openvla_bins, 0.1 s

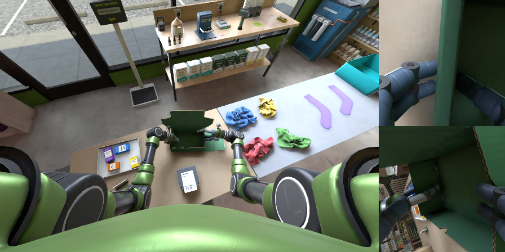R 86 61 914, -84 8 53, 49 52 70, 72, tips 0 -46 145, 12 43 147, -12 44 147. L -132 117 981, 1 32 95, 100 -1 -1, 14, tips 0 19 144, 12 -12 144, -12 -11 144. Base. Head 0 60. Camera 1735, 0 -50 -87

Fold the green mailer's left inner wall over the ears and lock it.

128 128 128 128 128 128 191 128 128 128 128 128 128 128 128 128 127 128 128 128 128 128 0 128 128 128 128 128 128 128 128 128 128 128 128 128 128
